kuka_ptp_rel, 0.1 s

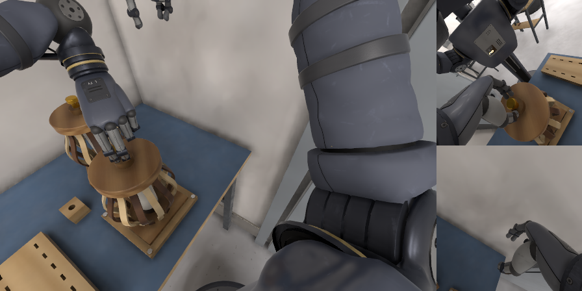R joints 138 18 -124 64 -81 107 -82, 596 -238 453, 0 0 -100, 33 -94 0, 58, tips 15 10 125, 24 83 126, 6 84 126, -10 40 66, -22 39 59. L joints 111 -3 -101 61 146 -109 -118, 442 -48 284, 1 1 -100, 100 -9 1, 35, tips 15 -22 124, 24 -71 125, 6 -72 125, -10 -41 62, -22 -39 56. Torso joints 659. Base. Camera 113 -50 570, 53 -42 -73, -62 -79 0

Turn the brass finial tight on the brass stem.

R: PTP_REL {A1 -0.01, A2 -0.07, A3 0.00, A4 -0.27, A5 -0.01, A6 0.04, A7 -0.21}
R: GRIP(58.8)
L: PTP_REL {A1 -1.36, A2 3.65, A3 2.60, A4 3.50, A5 -1.12, A6 5.65, A7 10.91}
L: GRIP(35.4)
SET_torso({t1 -1.0})
